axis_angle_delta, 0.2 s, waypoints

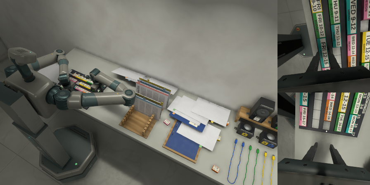R 395 -248 88, 0 0 -100, 100 1 0, 54. L 275 -21 30, 0 0 -100, 100 1 0, 35. Base. Camera -354 -1024 1387, 56 29 -77, 48 -88 2

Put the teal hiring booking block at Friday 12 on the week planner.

left position: 0.0 0.0 0.0; rotation: 0.74 0.67 0.05 0.1; gripper: 5.4
base: 0.0 0.0 0.0
